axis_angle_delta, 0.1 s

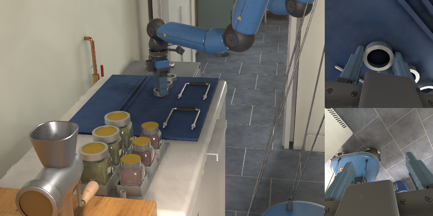R 506 -352 85, 0 0 -100, 0 -100 0, 94. L 508 223 27, 0 0 -100, 83 -56 0, 53. Base. Camera -558 1522 677, 58 -71 -40, -79 -62 -5

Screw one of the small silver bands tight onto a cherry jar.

right position: 0.0 0.0 0.0
left position: -0.1 0.2 1.2; rotation: -0.02 0.03 1.00 0.5; gripper: 4.1
base: 0.0 0.0 0.0
